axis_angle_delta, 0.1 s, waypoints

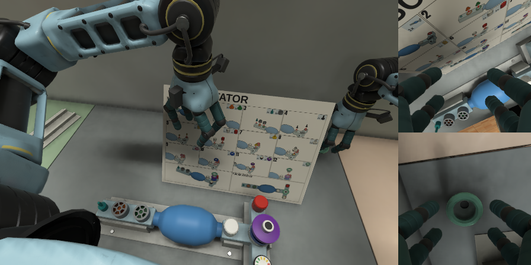R 602 -168 73, 0 0 -100, -99 -14 0, 55, tips 19 -35 131, 19 35 131, -19 36 131, -19 -36 131. L 362 152 221, 0 0 -100, -30 -96 0, 49, tips 18 32 131, 19 -33 131, -19 -33 131, -19 33 131. Base. Camera 124 32 528, 58 27 -77, 42 -91 0

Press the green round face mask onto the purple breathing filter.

right position: 0.0 0.0 -1.0; rotation: 0.00 0.01 1.00 7.0; gripper: 5.4; thumb: 0.0 0.0 0.0; index: 0.0 0.0 0.0; middle: 0.0 0.0 0.0; ring: 0.0 -0.1 0.0
left position: 0.0 -0.1 0.0; index: 0.0 0.0 0.0; middle: 0.0 0.0 0.0; ring: 0.0 0.0 0.0
base: 0.0 0.0 0.0
